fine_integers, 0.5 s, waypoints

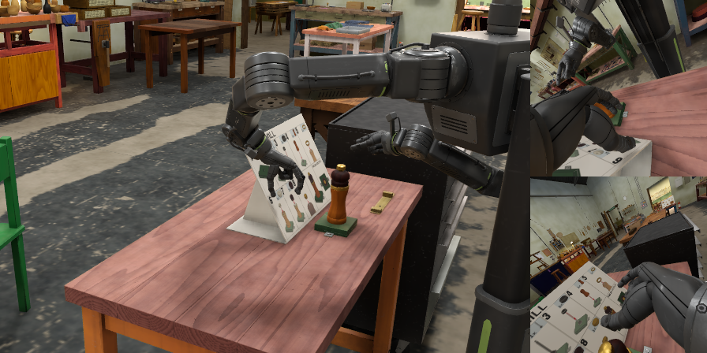R 405 44 235, 76 53 -38, 57 -82 0, 36, tips 12 6 104, 13 73 105, 5 36 62, -8 34 55, -18 34 49. L 384 300 152, -10 -8 -99, 38 92 -11, 50, tips 12 -8 105, 20 -70 105, 5 -71 105, -8 -34 56, -18 -33 51. Base. Camera -707 1139 690, 77 -54 -34, -57 -82 4
40536,4444,23528,-22548,-7000,-15124,3631,1245,571,10440,1266,7289,10544,509,3635,6216,-827,3401,5497,-1836,3355,4911,38356,29977,15193,-6047,-29993,1536,4975,1246,-821,10457,1980,-7047,10543,543,-7064,10512,-829,-3367,5569,-1801,-3279,5052,0,0,0

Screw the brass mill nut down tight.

41007,1823,24655,-22556,-6973,-15223,3632,1232,502,10430,1241,7288,10535,508,3636,6227,-829,3392,5494,-1821,3356,4919,38421,29975,15176,-6047,-29991,1528,5023,1268,-779,10458,1981,-6984,10555,539,-7072,10500,-836,-3348,5529,-1784,-3281,5061,-1,1,2
